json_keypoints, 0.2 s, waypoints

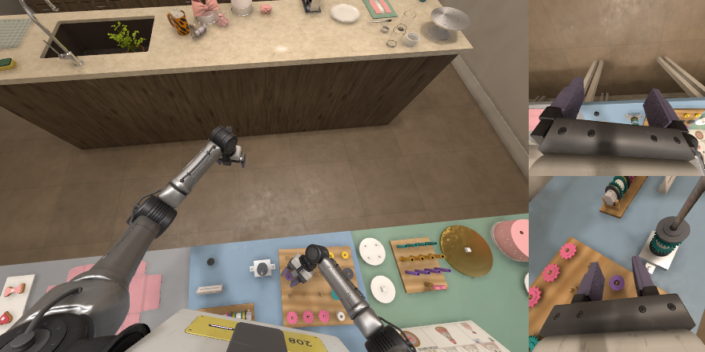R 111 -114 101, -64 53 -55, 64 77 0, 45. L 542 201 272, 0 0 -100, 0 -100 0, 94. Base. Camera 215 8 1002, 36 5 -93, 15 -99 0
{"right": {"points": [188.1, -178.1, 167.1, 90.4, -139.2, 100.6, 132.4, -88.9, 100.6]}, "left": {"points": [542.3, 201.5, 392.3, 542.3, 144.4, 272.4, 542.3, 258.4, 272.3]}, "base": [0.0, 0.0, 0.000]}

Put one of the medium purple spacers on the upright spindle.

{"right": {"points": [182.7, -187.8, 149.0, 84.9, -149.2, 82.6, 126.8, -98.8, 82.5]}, "left": {"points": [542.5, 201.9, 392.6, 542.6, 144.9, 272.6, 542.5, 258.9, 272.6]}, "base": [-0.1, 0.2, 0.000]}
